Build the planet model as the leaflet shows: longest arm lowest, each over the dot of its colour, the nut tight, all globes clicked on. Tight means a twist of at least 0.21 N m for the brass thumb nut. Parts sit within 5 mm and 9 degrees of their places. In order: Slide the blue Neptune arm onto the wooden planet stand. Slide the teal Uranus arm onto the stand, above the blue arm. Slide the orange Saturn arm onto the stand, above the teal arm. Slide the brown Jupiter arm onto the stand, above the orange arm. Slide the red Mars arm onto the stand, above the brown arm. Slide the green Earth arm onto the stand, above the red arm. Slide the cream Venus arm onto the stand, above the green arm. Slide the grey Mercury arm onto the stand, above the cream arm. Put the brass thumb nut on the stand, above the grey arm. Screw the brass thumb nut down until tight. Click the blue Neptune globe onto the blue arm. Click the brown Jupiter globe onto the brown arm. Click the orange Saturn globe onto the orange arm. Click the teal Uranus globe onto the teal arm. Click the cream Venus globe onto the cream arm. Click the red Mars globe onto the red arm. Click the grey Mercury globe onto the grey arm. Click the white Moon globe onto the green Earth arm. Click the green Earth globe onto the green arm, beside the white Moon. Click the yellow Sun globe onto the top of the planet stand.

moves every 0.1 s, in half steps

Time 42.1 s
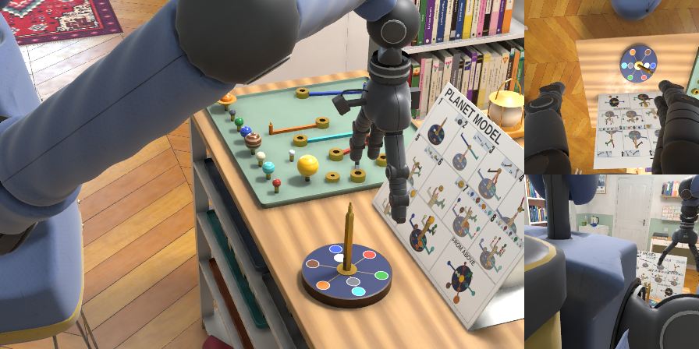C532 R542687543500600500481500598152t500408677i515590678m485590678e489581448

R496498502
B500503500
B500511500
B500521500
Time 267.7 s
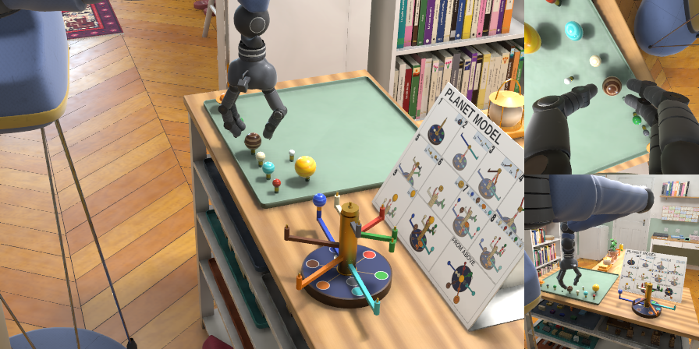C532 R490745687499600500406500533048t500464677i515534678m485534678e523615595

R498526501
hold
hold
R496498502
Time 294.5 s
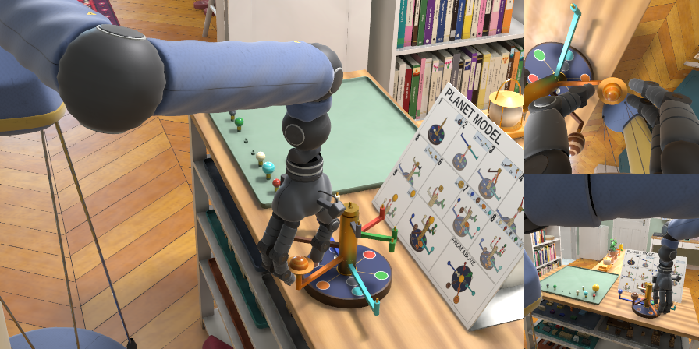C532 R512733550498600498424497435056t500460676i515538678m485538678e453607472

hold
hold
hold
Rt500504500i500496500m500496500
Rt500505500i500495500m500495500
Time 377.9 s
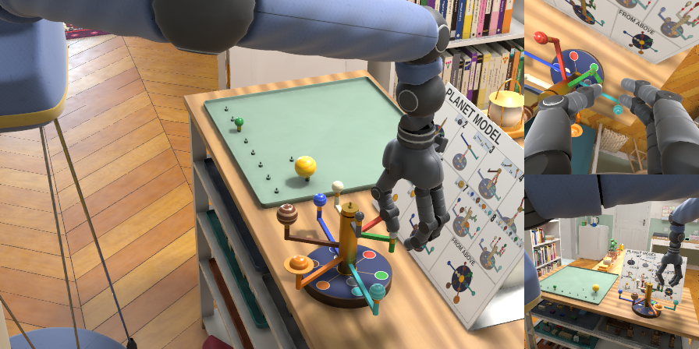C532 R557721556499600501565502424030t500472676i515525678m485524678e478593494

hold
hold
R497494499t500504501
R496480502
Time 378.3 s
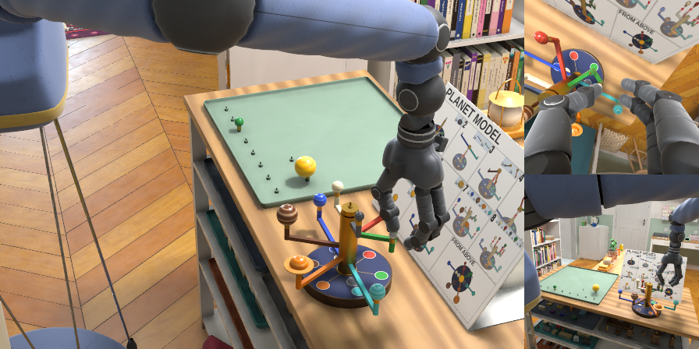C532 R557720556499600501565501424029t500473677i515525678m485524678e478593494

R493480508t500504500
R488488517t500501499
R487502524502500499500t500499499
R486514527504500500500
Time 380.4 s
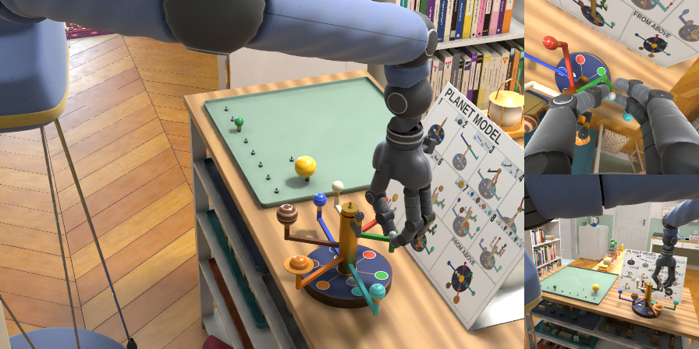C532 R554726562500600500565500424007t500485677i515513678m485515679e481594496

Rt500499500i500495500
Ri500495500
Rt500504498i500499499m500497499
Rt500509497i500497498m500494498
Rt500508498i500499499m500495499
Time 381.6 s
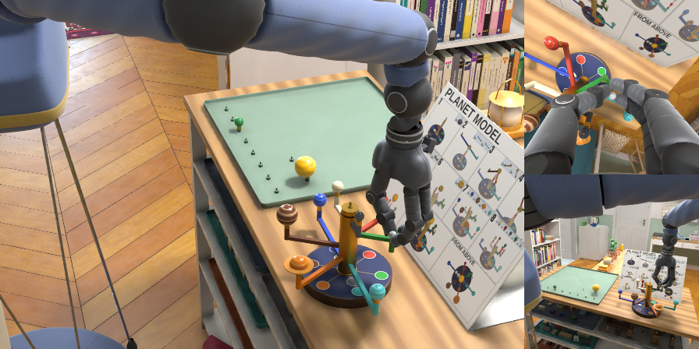C532 R554725562500600500565500424000t500488676i515505675m485516678e480594496

Rt500510496i500498499
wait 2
Rt500505498m500496498
Rt500499500m500499500
Rt500498500i500502500m500501500
Rt500497500i500504500m500503500
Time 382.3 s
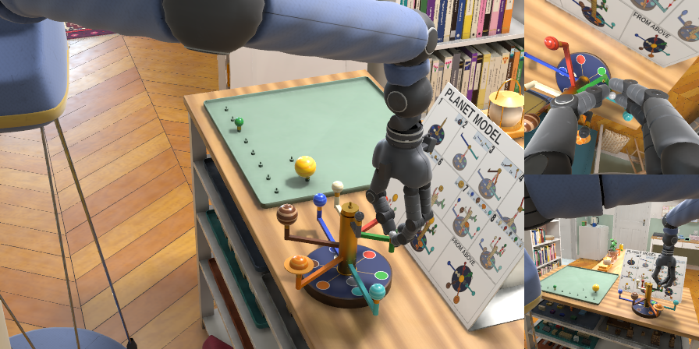C532 R554725562500600500565500424003t500486677i515505675m485517678e480594496

Rt500497499i500505500m500504499
Rt500492499i500511501m500508499
Rt500489500i500516502m500509500
Ri500514502m500505500
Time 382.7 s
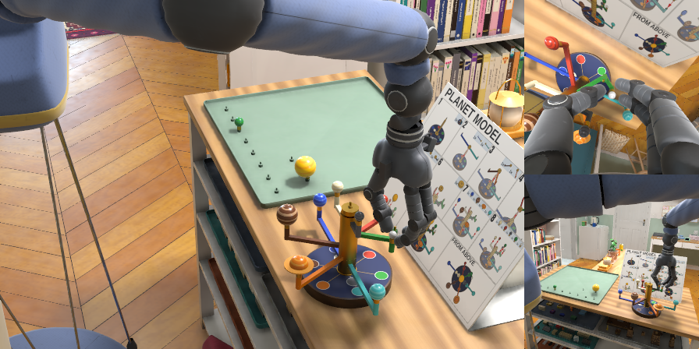C532 R554725562500600500565500424022t500477677i515518676m485525678e480594496

Ri500510502
hold
R496488502
R496474502
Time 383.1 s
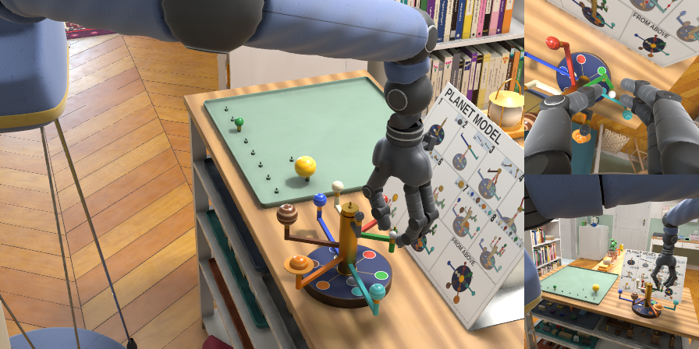C532 R554723562500600500565500424029t500473677i515524678m485526678e480593496

R495462513
R489456532
R482462562
R474476588e531486536
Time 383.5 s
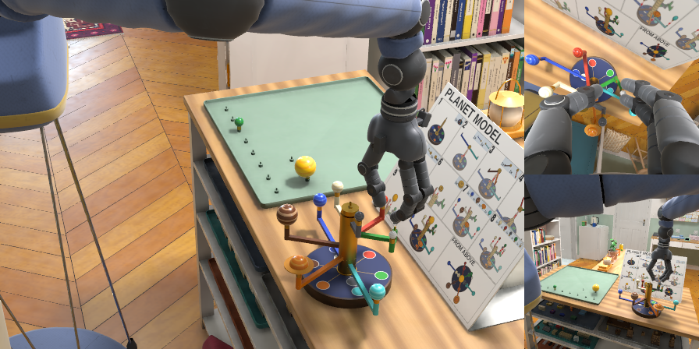C532 R552716571500600500565500424029t500474677i515524678m485526678e481590497

R470494603e541488547
R470502608e545496551
R470506606e546504553
R470508606e545504556
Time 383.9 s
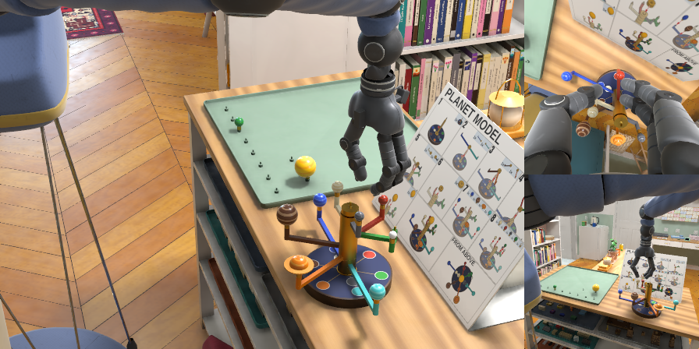C532 R545717594500600499565500424029t500473677i515524678m485526678e490588509

R470510606e545502560
R470508606
R469510604
R467512605
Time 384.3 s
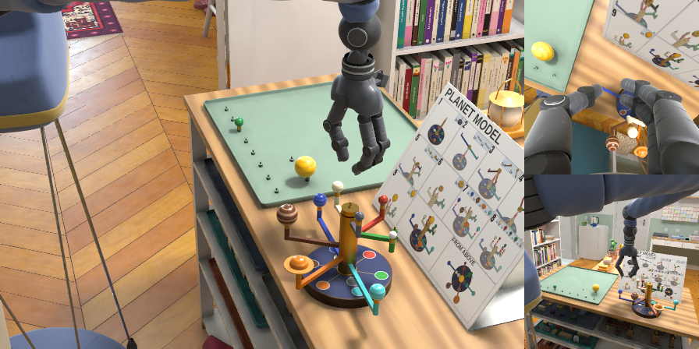C532 R539720617500600499565500424029t500473677i515524678m485526678e501588524

R465510606e542508573
R462510605e540506572
R461508602e536510574
R456510602e535514576
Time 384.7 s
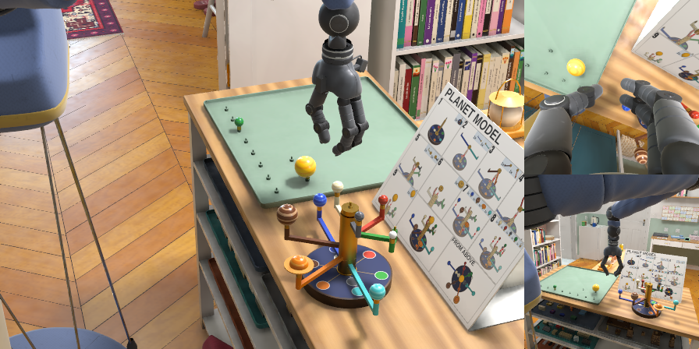C532 R531723639500600500565500424029t500473677i515524678m485526678e510589542

R451510600e532514580
R448510599e530514579
R445510596e527518583
R444510594e524518582
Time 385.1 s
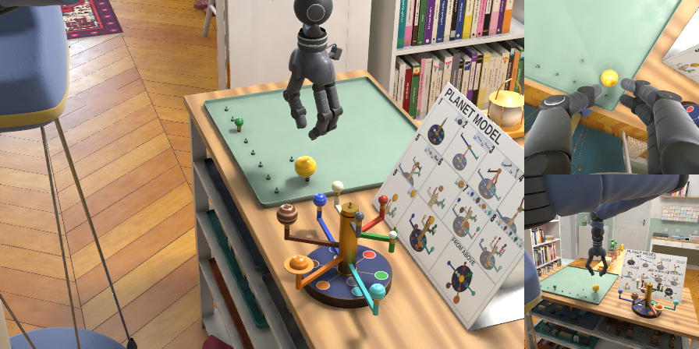C532 R519725660500600499565500424029t500473677i515524678m485526678e516592561

R443510593e521518583
R438510592e518518587
R436510592502500499500e515522586
R434510592e513520585
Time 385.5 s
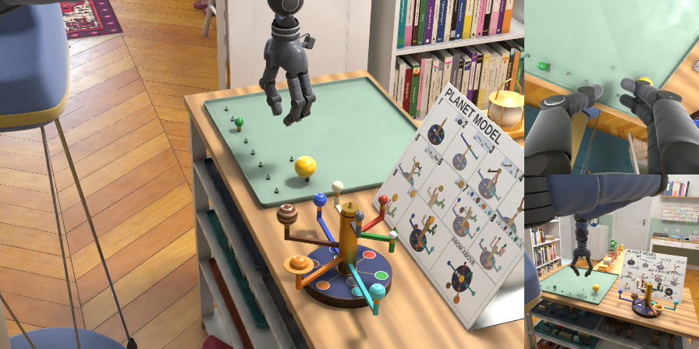C532 R506728679500600500565500424029t500473677i515524678m485526678e520595581

R437512589e508518590
R435512590
R435514590
R437518589
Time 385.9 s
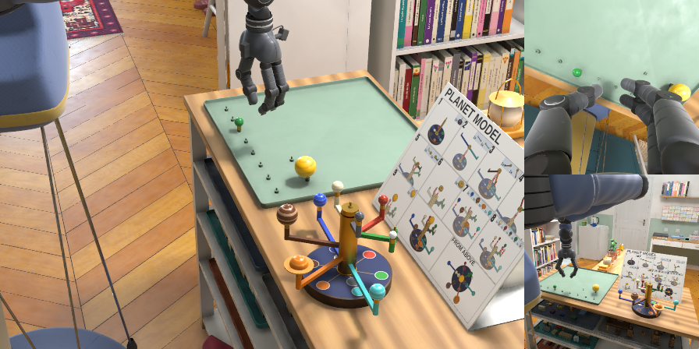C532 R492731698500600500565500424029t500473677i515524678m485526678e521599603

R438524584
R441532580
R454538565
R470540539
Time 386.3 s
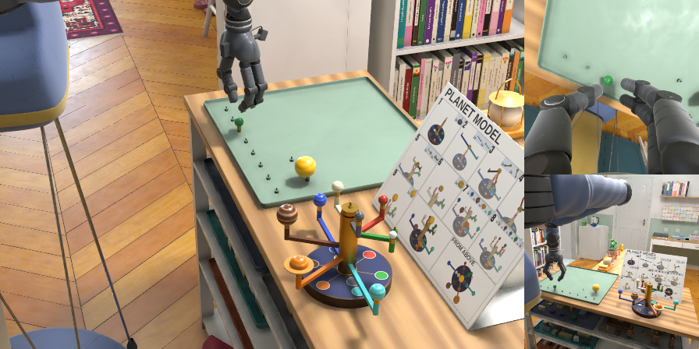C532 R481739713500600500565500424029t500473677i515524678m485526678e519606622

R486528516
R494512505
R498500501
hold
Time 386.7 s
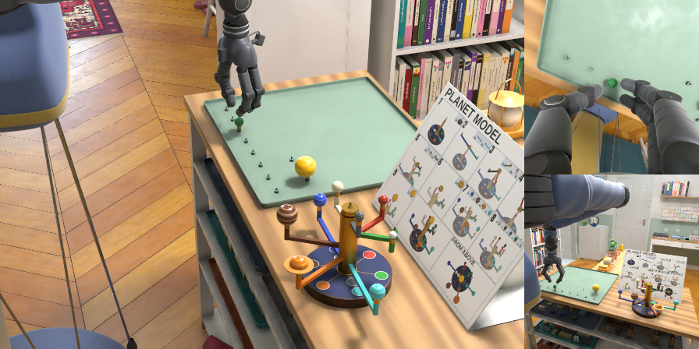C532 R480742714500600500565500424029t500473677i515524678m485526678e519610625

hold
R499508503
R499520503
R496532502
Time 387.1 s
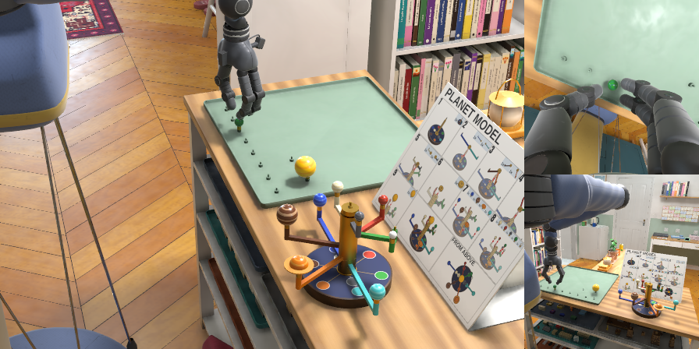C532 R480745715500600500565500424029t500473677i515524678m485526678e519611625

R496536502
R496530500
R498520501
hold
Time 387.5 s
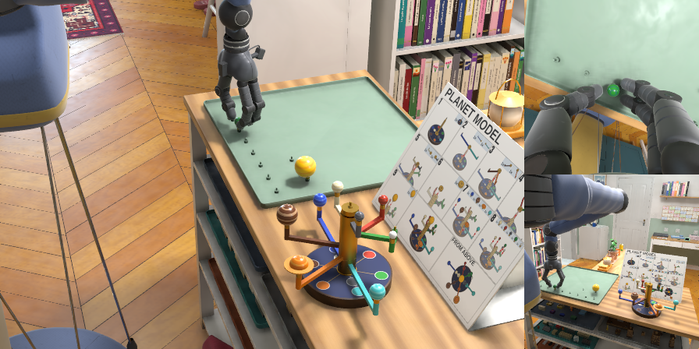C532 R480751715500600500565500424029t500473677i515524678m485526678e519616626

R498502501
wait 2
Rt500505499i500496500m500497500
Rm500496500
Rt500505500i500496500
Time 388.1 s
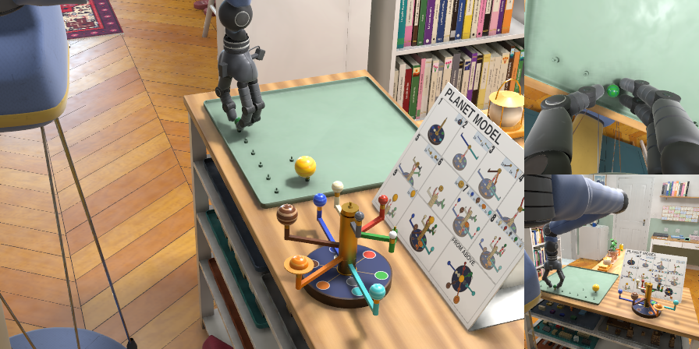C532 R480751714500600500565500424024t500477676i515522678m485524678e519617626

Rt500504500i500496500m500496500
Rt500504500i500496500m500496500
Rt500505500i500496500m500496500
Rt500504500i500496500m500496500
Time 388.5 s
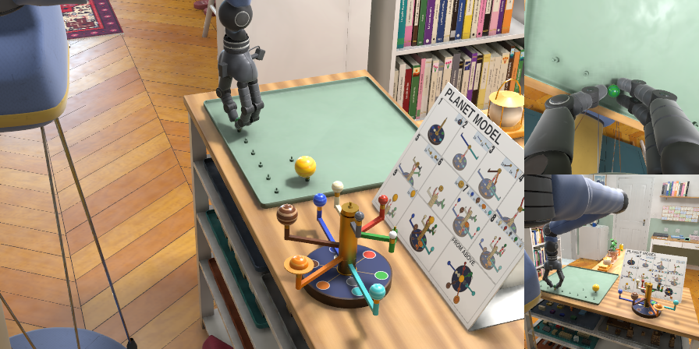C532 R480751714500600500565500424015t500481676i515518678m485519678e519617626

Rt500499500i500495500m500496500
Rt500502499i500499499m500499499
Rt500506498i500497499m500497499
Rt500511496i500496498m500496498
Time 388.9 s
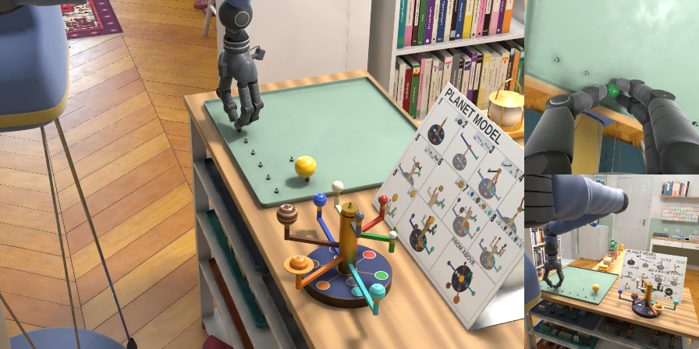C532 R480751714500600500565500424013t500482676i515516678m485518678e519617626

Ri500494498m500494498
R498496501i500493498m500493498
R498492501e500490500
R496484502
